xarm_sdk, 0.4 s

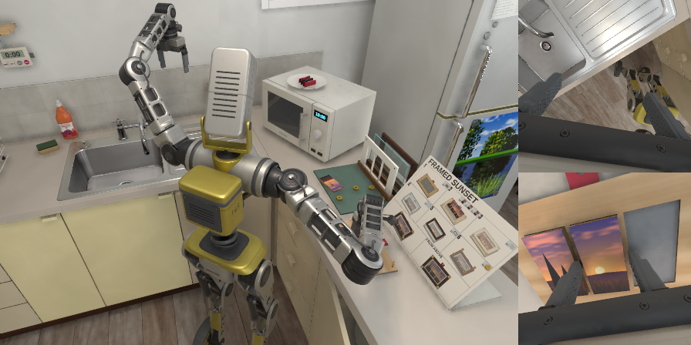R 212 -433 28, 7 6 -100, -77 -63 -9, 63. L 340 442 500, 0 0 -100, 0 -100 0, 110. Base. Camera -713 -527 1007, 70 39 -60, 48 -88 -1
right.set_servo_cartesian([211.7, -433.0, 28.1, -174.8, 0.2, -50.4])
right.set_gripper_position(485)
left.set_servo_cartesian([339.8, 441.9, 499.8, 180.0, 0.0, 0.0])
left.set_gripper_position(850)
base.move(0.0, 0.0, 0.0)

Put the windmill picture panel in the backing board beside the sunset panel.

right.set_servo_cartesian([212.2, -432.5, 37.1, -174.8, 0.2, -50.4])
left.set_servo_cartesian([339.8, 441.8, 499.8, 180.0, 0.0, 0.0])
